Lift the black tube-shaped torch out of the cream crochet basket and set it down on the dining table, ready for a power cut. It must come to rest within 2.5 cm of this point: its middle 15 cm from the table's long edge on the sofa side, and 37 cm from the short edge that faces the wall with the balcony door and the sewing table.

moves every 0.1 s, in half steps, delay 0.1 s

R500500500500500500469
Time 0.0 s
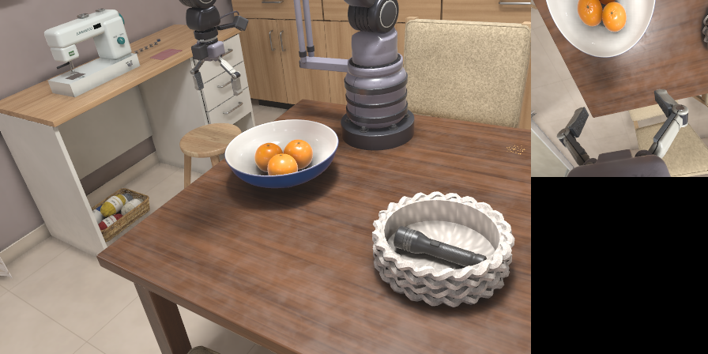C532 R463594486500600500581500442092

R510502493500504500500
R527506483500512500500
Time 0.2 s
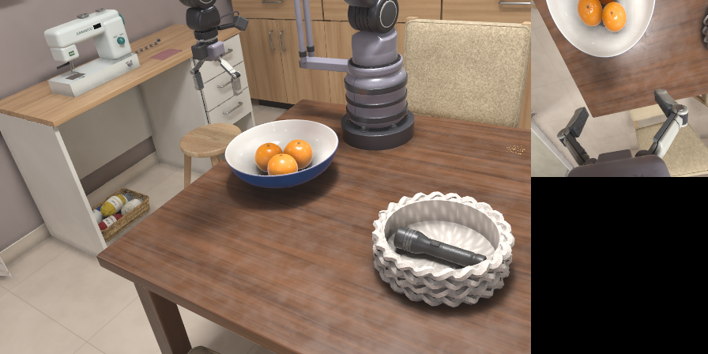C532 R464594485500600500581500441088

R550510470500520500500
R575516454500526500500
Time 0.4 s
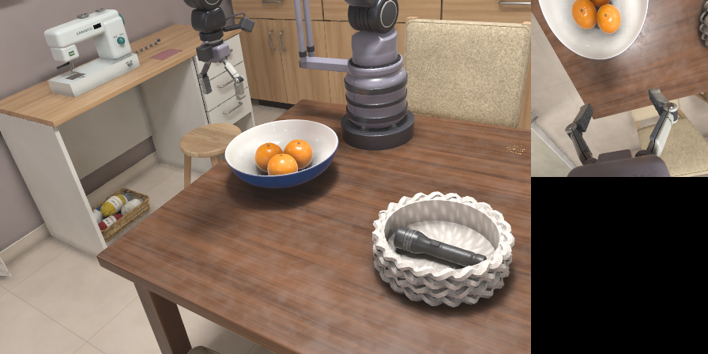C532 R469595482500600500576500435072

R592520444500532500500
R601524440500536500500
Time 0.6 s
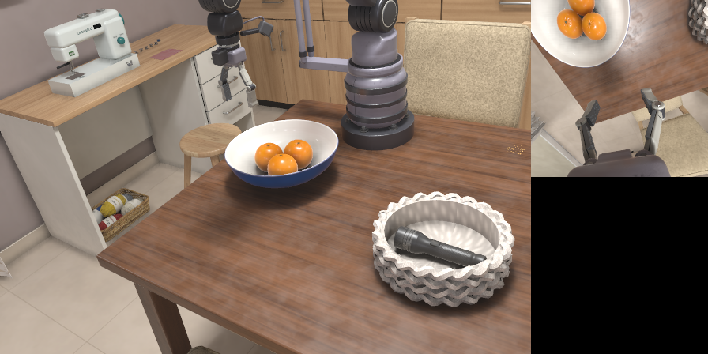C532 R479598477500600500568500427061

R605526435500540500500
R605528435500542500500
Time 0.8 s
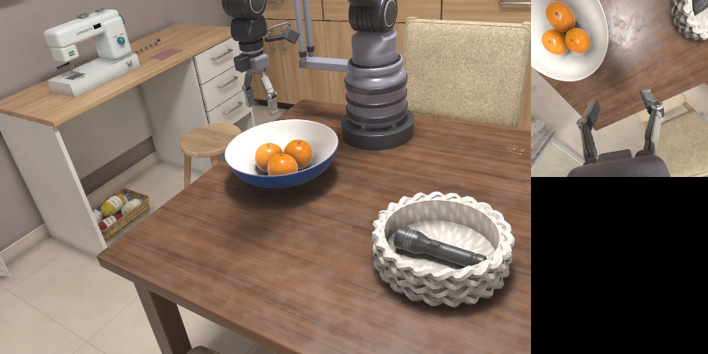C532 R490600470499600500557500418061

R604530437498546499500
R604532437498548499500
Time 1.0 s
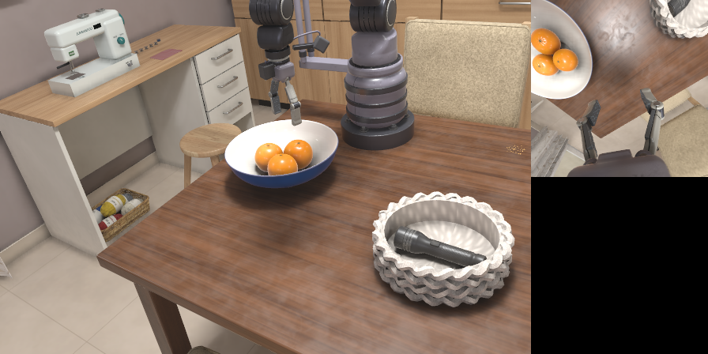C532 R502604463499600500542500409061

R602532438500550500500
R603536436500552500500
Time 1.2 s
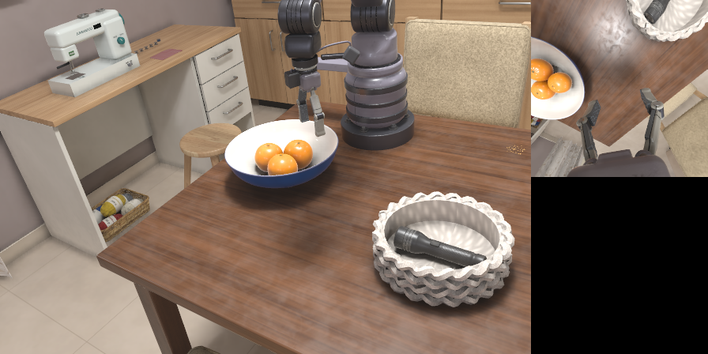C532 R513607456499600500524500403061

R602538438498552499500
R601542440498552499500
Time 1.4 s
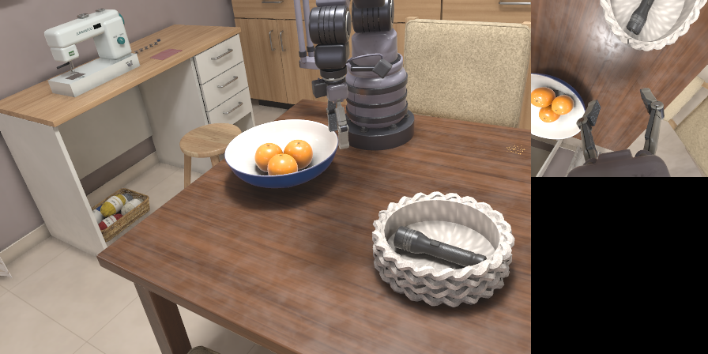C532 R524611449499600500505500400061

R598548441500550500500
R596552442500546500500
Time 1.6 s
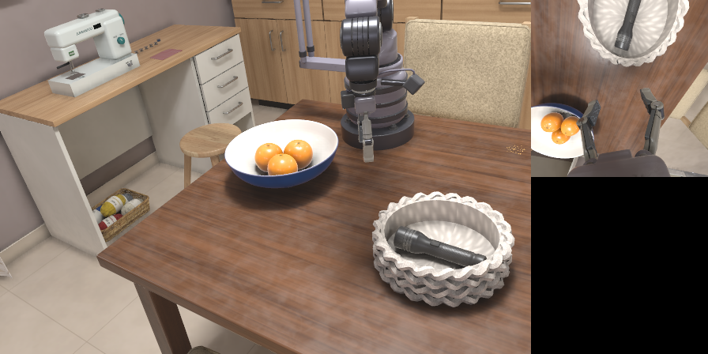C532 R535617443499600500487500401061

R593560443498544499500
R587570447498542499500
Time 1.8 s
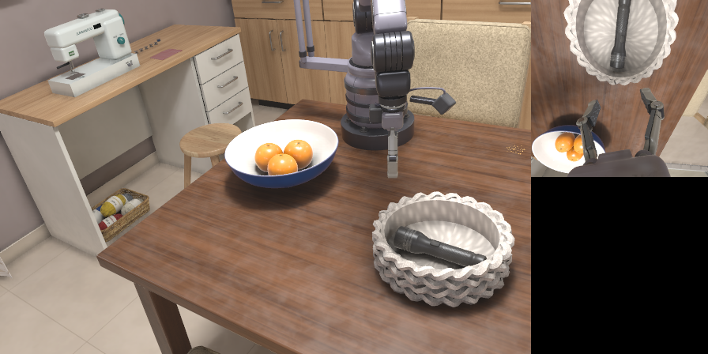C532 R546623436499600500470500404061

R572576455500536500500
R554578467500532500500
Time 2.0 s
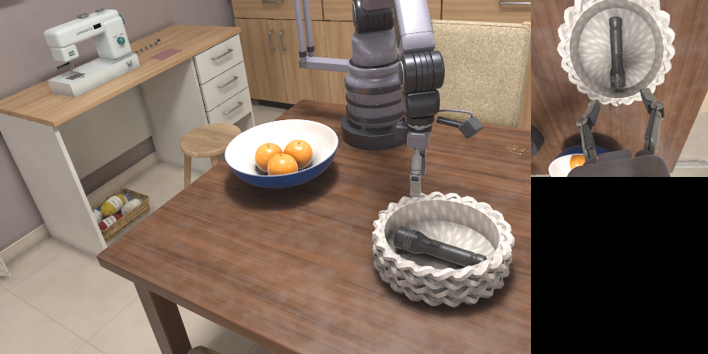C532 R554631431499600500457500410061

R533568480498528499500
R516552489498522499500
